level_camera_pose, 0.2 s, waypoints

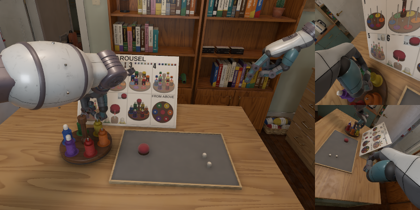R 400 279 664, 0 100 0, -95 0 30, 0, tips 44 96 117, 40 136 150, 8 50 80. L -217 436 643, 0 100 1, 84 0 -55, 2, tips 24 -42 133, 27 -72 135, 9 -56 79. Camera 530, 1 50 86, 100 -3 0
R600570416500600500405500530000t500500500i500500500m500500500 L446609411500600501584500445002t500500500i500500500m500500500

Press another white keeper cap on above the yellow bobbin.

Rm500499500 L446611411500600501584500445000t501494498i501505498
